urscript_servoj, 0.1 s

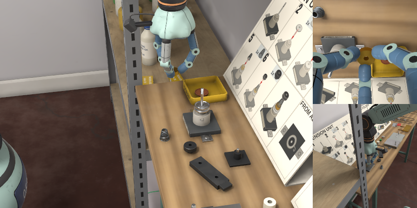R joints -3 3 107 0 59 -57, 406 20 120, 1 0 -100, 50 86 1, 19, tips 0 -16 146, 16 10 146, -15 9 146. Torso joints 157. Camera 222 -965 703, 12 82 -56, 99 -16 -3
servoj([-0.0475, 0.0499, 1.8675, -0.0053, 1.0224, -0.9931])
rq_move(221)
set_thumb([0.000, -0.016, 0.146])
set_index([0.016, 0.010, 0.146])
set_middle([-0.015, 0.009, 0.146])
set_torso([0.157])

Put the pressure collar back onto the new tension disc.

servoj([0.0191, 0.0904, 1.7625, 0.0093, 1.0908, -1.0649])
rq_move(247)
set_thumb([0.000, -0.010, 0.143])
set_index([0.007, 0.004, 0.142])
set_middle([-0.007, 0.005, 0.142])
